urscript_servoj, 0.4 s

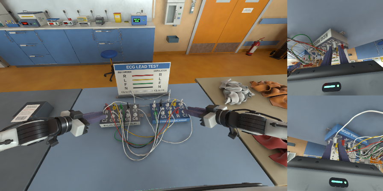R joints 77 88 -110 128 25 -21 53, 459 -286 77, 69 34 -64, -44 90 1, 24. L joints 72 78 -104 128 32 -23 44, 460 205 77, 61 -47 -64, 61 79 0, 24. Torso joints 366. Base. Head -4 46. Camera 151 -6 536, 70 -5 -72, -7 -100 0
servoj([1.3507, 1.5378, -1.9270, 2.2302, 0.4426, -0.3667, 0.9241]) # right
rq_move(207) # right
servoj([1.2653, 1.3647, -1.8157, 2.2290, 0.5516, -0.3960, 0.7651]) # left
rq_move(207) # left
set_torso([0.366])
set_base([0.000, 0.000, 0.0000])
set_head([-0.0736, 0.7986])

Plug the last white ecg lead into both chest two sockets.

servoj([1.4674, 1.6832, -1.7956, 2.3468, 0.9662, -0.4927, 0.4906]) # right
servoj([1.4625, 1.4951, -1.7811, 2.3486, 0.9814, -0.5086, 0.4547]) # left
set_torso([0.364])
set_base([0.000, 0.000, 0.0001])
